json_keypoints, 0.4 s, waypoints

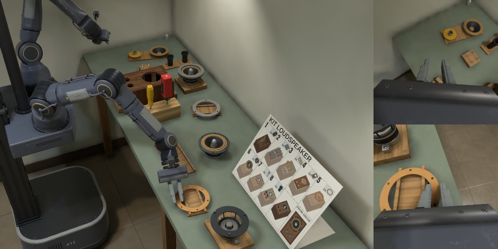R 403 -732 827, -13 -75 -65, -98 17 0, 18. L 435 240 1017, 42 54 -73, 78 -62 0, 24. Base. Camera -44 -1750 2109, 33 70 -63, 90 -43 0
{"right": {"points": [418.4, -642.9, 906.0, 421.6, -735.6, 827.5, 384.3, -729.0, 827.4]}, "left": {"points": [384.0, 175.1, 1104.7, 452.0, 225.9, 1017.2, 417.8, 253.2, 1017.3]}, "base": [0.0, 0.0, 0.000]}

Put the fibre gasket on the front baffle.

{"right": {"points": [417.8, -642.3, 906.3, 418.8, -734.5, 827.7, 386.4, -728.9, 827.6]}, "left": {"points": [384.1, 175.0, 1104.7, 452.1, 225.7, 1017.1, 417.9, 253.0, 1017.3]}, "base": [0.0, 0.1, 0.000]}
